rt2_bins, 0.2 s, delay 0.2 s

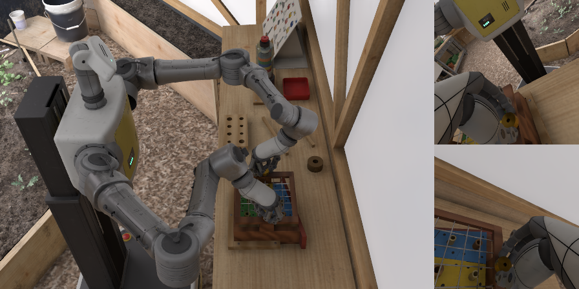R 560 -237 136, 0 0 -100, 88 -47 0, 19, tips 16 34 134, 26 70 135, 7 69 135, -11 47 60. L 568 -51 137, 0 0 -100, 98 18 0, 19, tips 16 -33 134, 26 -68 135, 7 -69 135, -11 -46 60. Base. Camera 517 -1118 1268, -7 73 -69, 100 3 -7

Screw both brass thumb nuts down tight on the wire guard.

0 128 128 128 128 128 143 202 128 127 128 128 129 128 128 129 128 128 128 128 128 128 128 128 128 145 201 128 129 128 128 127 128 128 127 128 128 128 128 128 128 128
